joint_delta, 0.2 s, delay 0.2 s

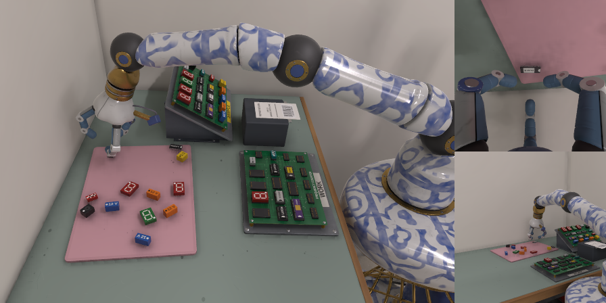R joints 9 66 3 34 -2 60 -62, 786 -98 42, 34 -4 -94, 55 82 16, 47, tips 0 -32 133, 27 15 132, -27 16 133. Torso joints 483. Base. Camera 525 597 594, -3 -78 -63, -100 0 6

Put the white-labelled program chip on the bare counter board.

R500509500512500478501499t500500501i500500500m500500500 B500500500
